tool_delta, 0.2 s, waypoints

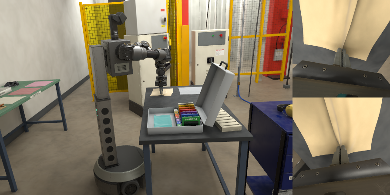R 108 639 2094, 0 100 0, 99 0 -11, 2. L 130 639 2300, 0 100 0, -99 0 11, 2. Base. Camera 662, -2 31 95, 100 6 0

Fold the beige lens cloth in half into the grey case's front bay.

R499500482500500500502 L501500482500500500498 B500500500
